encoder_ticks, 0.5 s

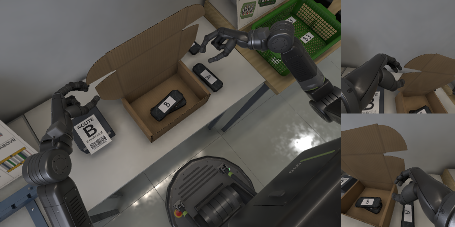R joints 13 33 -4 119 55 -63 41, 469 -174 174, 12 72 -69, 99 -8 9, 28, tips 15 25 124, 24 69 126, 6 69 125, -10 40 66, -22 39 60. L joints 25 41 -8 103 75 -52 41, 538 214 240, 17 -86 -48, -99 -15 -8, 29, tips 15 -25 125, 24 -69 125, 6 -69 125, -9 -40 66, -21 -39 60. Torso joints 308. Base. Camera 212 226 812, 24 -25 -94, -61 -79 5
2192,2423,2005,3397,2679,1326,2515,28,15,25,124,24,69,126,6,69,125,-10,40,66,-22,39,60,2327,2516,1961,3224,2906,1461,2518,29,15,-25,125,24,-69,125,6,-69,125,-9,-40,66,-21,-39,60,308,0,0,2048

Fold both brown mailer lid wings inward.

2299,2422,2059,3256,2829,1350,2495,28,15,25,124,24,68,126,6,69,125,-10,40,67,-21,39,60,2327,2516,1961,3225,2906,1461,2518,28,15,-25,125,24,-69,125,6,-69,125,-9,-40,66,-21,-39,60,308,0,0,2048
